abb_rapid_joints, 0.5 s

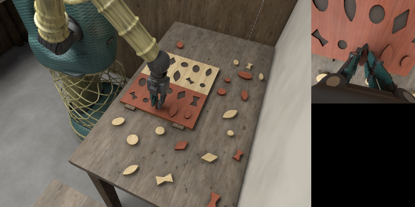R joints 156 11 5 122 -20 -37 105, 615 -237 60, 0 0 -100, 100 3 0, 20. Torso joints 475. Base. Camera 906 -813 852, -29 55 -78, 88 47 0
MoveAbsJ [156.0,11.0,5.2,121.6,-20.4,-36.8,105.3], vmax, fine, tool0;
g_MoveTo 19.7;
Set_torso [475.2];
Set_base [0.0,0.0,0.0];

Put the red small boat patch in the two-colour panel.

MoveAbsJ [155.6,10.8,5.5,121.5,-19.9,-36.4,105.8], vmax, fine, tool0;
g_MoveTo 0.0;
Set_base [0.2,0.0,0.0];
